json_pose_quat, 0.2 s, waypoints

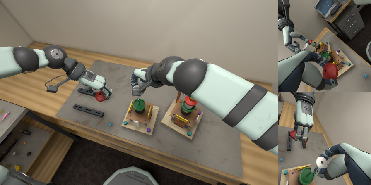R 469 36 283, -17 23 -96, 74 67 2, 25, tips 13 18 104, 20 56 105, 6 57 105, -9 36 46. L 423 175 248, 0 0 -100, -14 99 0, 42, tips 12 -9 104, 20 -63 105, 5 -64 105, -8 -36 46. Base. Camera 219 -87 675, 50 23 -83, 32 -94 -7
{"right": {"position": [0.469, 0.036, 0.283], "rotation": [0.127, -0.400, -0.905, -0.069], "gripper": 0.025, "thumb": [0.013, 0.018, 0.104], "index": [0.020, 0.056, 0.105], "middle": [0.006, 0.057, 0.105], "ring": [-0.009, 0.036, 0.046]}, "left": {"position": [0.423, 0.175, 0.248], "rotation": [0.000, 0.072, -0.997, 0.002], "gripper": 0.042, "thumb": [0.012, -0.009, 0.104], "index": [0.020, -0.063, 0.105], "middle": [0.005, -0.064, 0.105], "ring": [-0.008, -0.036, 0.046]}, "base": [0.000, 0.000, 0.000]}

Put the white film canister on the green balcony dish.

{"right": {"position": [0.468, 0.035, 0.280], "rotation": [0.133, -0.400, -0.904, -0.066], "gripper": 0.011, "thumb": [0.013, 0.031, 0.101], "index": [0.019, 0.049, 0.104], "middle": [0.005, 0.051, 0.103]}, "left": {"position": [0.423, 0.174, 0.248], "rotation": [0.002, 0.073, -0.997, 0.002], "gripper": 0.028, "thumb": [0.014, -0.022, 0.103], "index": [0.020, -0.058, 0.105], "middle": [0.005, -0.057, 0.104], "ring": [-0.008, -0.037, 0.046]}}
